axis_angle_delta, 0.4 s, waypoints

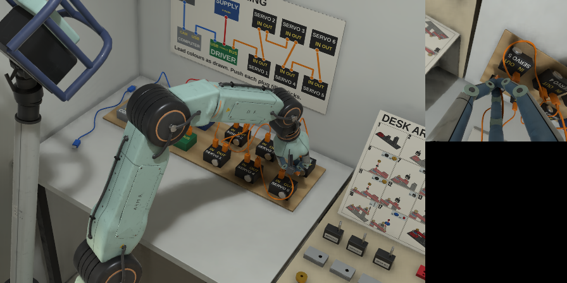R 524 -186 103, 35 -12 -93, 6 99 -10, 0, tips 0 -4 148, 5 4 149, -6 4 148. Base. Camera -607 -607 1152, 66 40 -64, 56 -83 5

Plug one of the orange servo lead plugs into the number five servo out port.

position: 0.1 -0.1 0.3; rotation: 0.08 0.91 0.41 13.4; gripper: 1.7; thumb: 0.0 1.7 -1.0; index: -2.3 -1.4 -1.6; middle: 2.1 -1.3 -1.4
